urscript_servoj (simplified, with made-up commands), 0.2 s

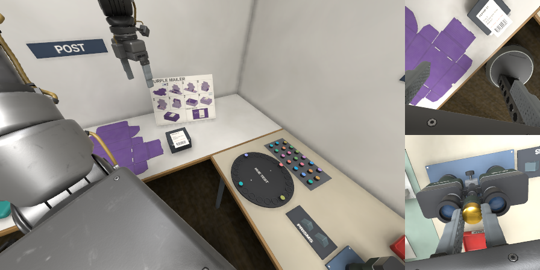R joints 138 60 -128 137 -77 18 7, 366 -382 1071, 0 0 -100, 43 90 0, 25. L joints -3 142 2 102 -73 50 112, 371 529 1269, 0 0 -100, 0 -100 0, 110. Torso joints 764. Base. Head 37 44. Camera 116 49 1464, 58 44 -69, 60 -80 0
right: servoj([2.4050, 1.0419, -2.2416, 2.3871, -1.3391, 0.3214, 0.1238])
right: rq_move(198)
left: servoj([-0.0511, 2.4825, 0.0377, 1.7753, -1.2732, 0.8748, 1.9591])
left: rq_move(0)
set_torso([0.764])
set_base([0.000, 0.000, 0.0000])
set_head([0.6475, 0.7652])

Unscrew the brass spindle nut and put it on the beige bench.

right: servoj([2.4016, 1.0450, -2.2312, 2.3866, -1.3465, 0.3258, -0.1969])
right: rq_move(255)
